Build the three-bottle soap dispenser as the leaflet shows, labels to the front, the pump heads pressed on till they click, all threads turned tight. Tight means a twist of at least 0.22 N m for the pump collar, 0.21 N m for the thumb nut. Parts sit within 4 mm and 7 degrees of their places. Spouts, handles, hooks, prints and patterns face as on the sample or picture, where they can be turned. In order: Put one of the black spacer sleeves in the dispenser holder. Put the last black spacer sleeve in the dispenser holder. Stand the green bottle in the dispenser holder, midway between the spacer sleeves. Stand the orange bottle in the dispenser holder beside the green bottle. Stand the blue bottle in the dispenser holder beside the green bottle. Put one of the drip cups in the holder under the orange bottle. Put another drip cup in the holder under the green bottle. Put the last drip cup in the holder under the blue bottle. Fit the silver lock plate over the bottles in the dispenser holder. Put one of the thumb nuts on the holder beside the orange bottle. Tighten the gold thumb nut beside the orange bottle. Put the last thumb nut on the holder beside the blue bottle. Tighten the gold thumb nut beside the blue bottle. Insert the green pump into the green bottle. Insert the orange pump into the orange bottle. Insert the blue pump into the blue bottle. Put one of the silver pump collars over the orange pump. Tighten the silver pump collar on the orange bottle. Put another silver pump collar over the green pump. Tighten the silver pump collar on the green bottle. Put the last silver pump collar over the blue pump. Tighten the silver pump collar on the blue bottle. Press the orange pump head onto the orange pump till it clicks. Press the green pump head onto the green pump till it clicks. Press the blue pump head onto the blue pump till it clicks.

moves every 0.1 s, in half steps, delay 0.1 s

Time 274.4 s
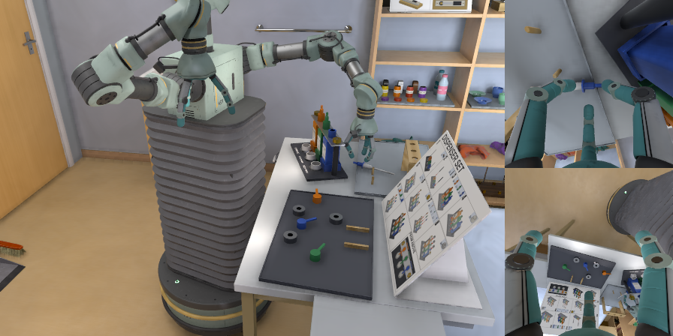C528 R466590501500600500546500589142t500418647i571541647m429541647e406567492 L597668587500600500400500507046t500531647i527484647m473484647e574582649

L500540503
L499538502
L499532502
L499518502
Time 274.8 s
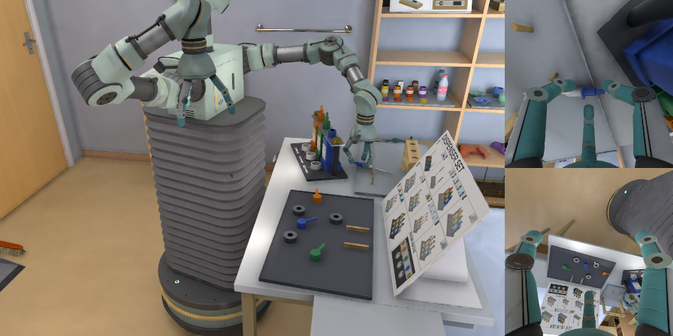C528 R466590501500600500546500589142t500418647i571541647m429541647e406567492 L597675587500600500400500507046t500531647i527484647m473484647e574587648

hold
L499500504
Lt500495500i495503500m504503500
Lt500494500m505503500
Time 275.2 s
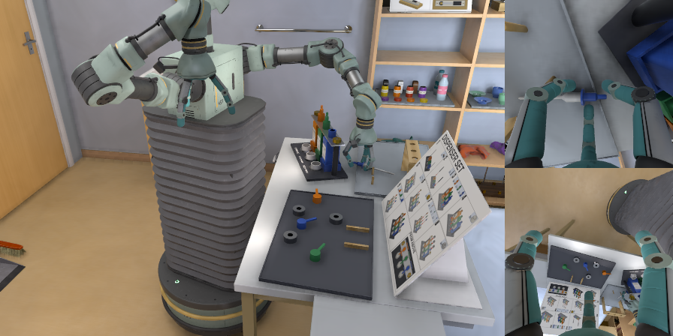C528 R466590501500600500546500589142t500418647i571541647m429541647e406567492 L597677587500600500400500507046t500531647i527484647m473484647e574588648

Lt500494500i495503500
Lt500494500i495503500m505503500
Lt500494500i495503500m505503500
Lt500494500i495503500m505503500
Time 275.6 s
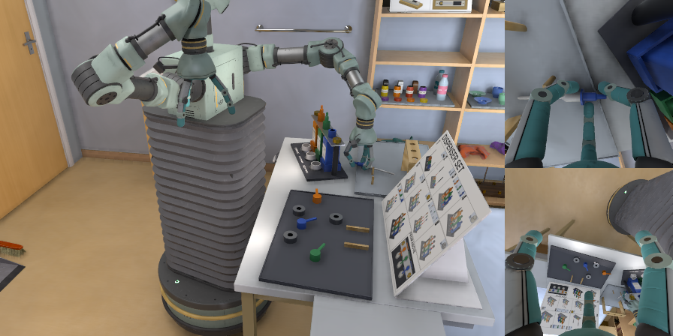C528 R466590501500600500546500589142t500418647i571541647m429541647e406567492 L597677588500600500400500507032t500523647i520488647m478488647e574588648

Lt500494500i494504500m505503500
Lt500494500i494504500m505503500
Lt500494499i498501499m501501499
Lt500494500m501500499
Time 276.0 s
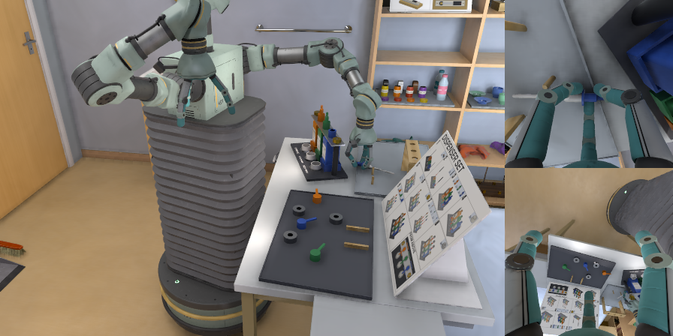C528 R466590501500600500546500589142t500418647i571541647m429541647e406567492 L597677588500600500400500507019t500515647i516491648m482491648e574588648

Lt500495500
Lt500499499i495502498m505502498
Lt500497497i490505496m510506496
Lt500497497i489506496m511507495
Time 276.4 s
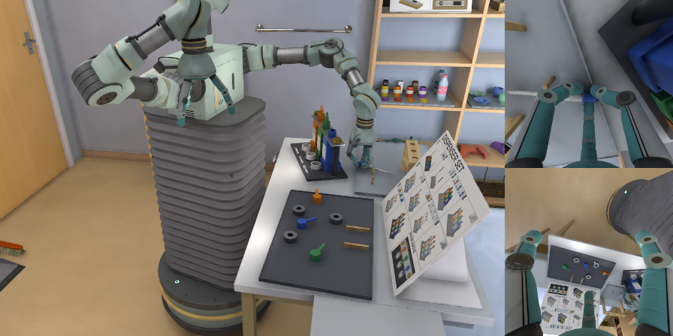C528 R466590501500600500546500589142t500418647i571541647m429541647e406567492 L597677588500600500400500507017t500512647i515492647m482490647e574588648

Li491504497m511505496
Li492502497m510503496
Li492500497
hold
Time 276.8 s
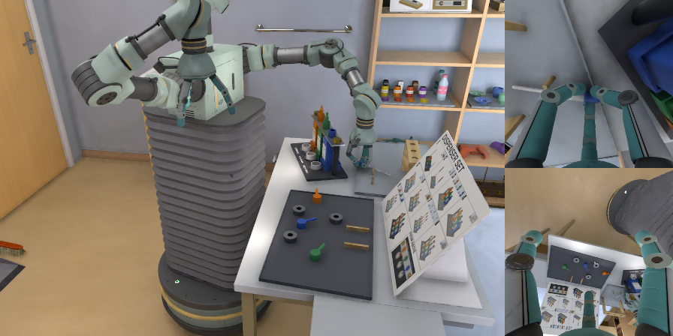C528 R466590501500600500546500589142t500418647i571541647m429541647e406567492 L597677588500600500400500507014t500511645i514494646m482492647e574588648

hold
L499486502498498503500
L499476502496492509500
L498462503494482523500i491500497
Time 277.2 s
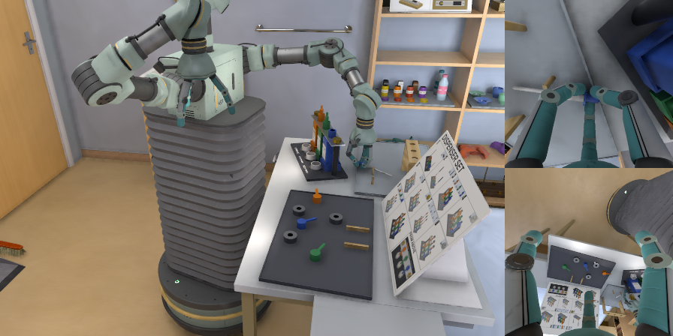C528 R466590501500600500546500589142t500418647i571541647m429541647e406567492 L597676587499600500400499506014t500511645i514494646m482491647e574587648

L497454505490470537500
L491440506488464548500m511503496
L484428506486460554500
L477414505486458554500
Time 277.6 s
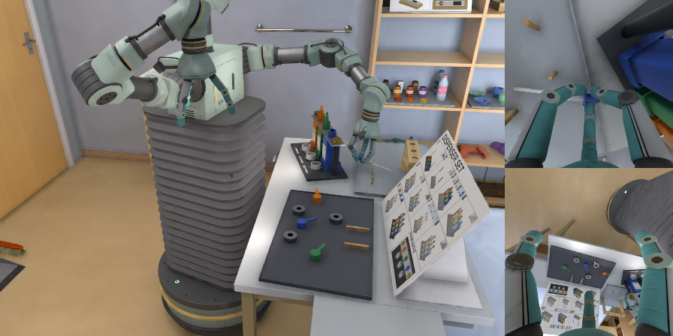C528 R466590501500600500546500589142t500418647i571541647m429541647e406567492 L596668588479597493403478491014t500511645i513493647m482491647e575588651

L469400505488458555500
L464388506492462556500
L457376506498466558500t500498499
L452372505501470557500
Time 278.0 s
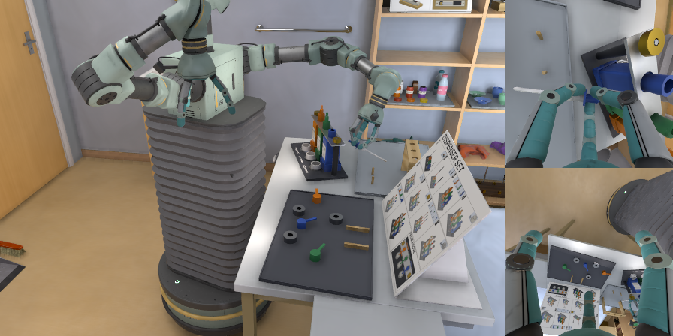C528 R466590501500600500546500589142t500418647i571541647m429541647e406567492 L590651588453585478419448472014t500511645i513493647m482491647e576586656

L449368505502472556500m511503495
L449370505501472557500
L448376507504472560500
L454388506506474563500e500496517
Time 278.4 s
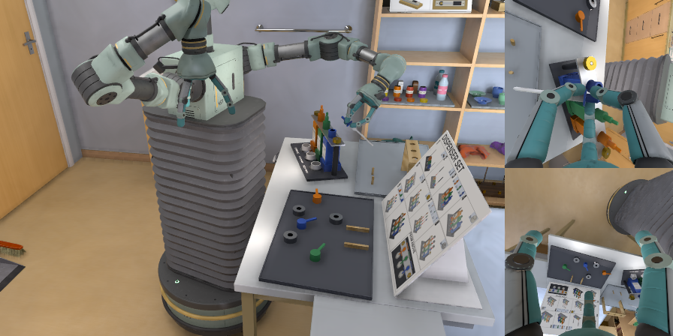C528 R466590501500600500546500589142t500418647i571541647m429541647e406567492 L582629587432566469446426459014t500511645i513493647m482491647e576583660

L457404506509478566500t500499499e501504508
L465426504511482567500
L470446503512486565500m512503495
L478468504512488565500t499499500
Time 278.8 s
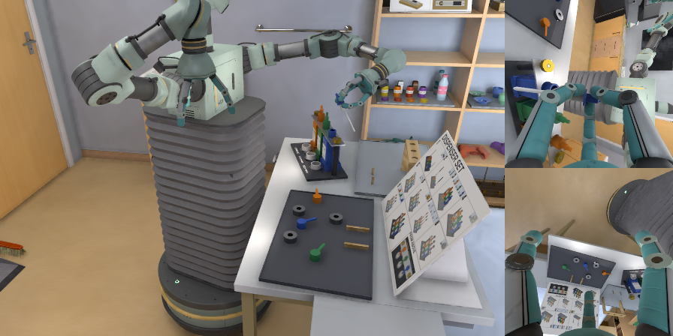C528 R466590501500600500546500589142t500418647i571541647m429541647e406567492 L574613588416539462483415450014t500511645i513493647m482491647e576584663

L482484504512488563500
L488500506510490554500
L493504507508492540500
L497504505
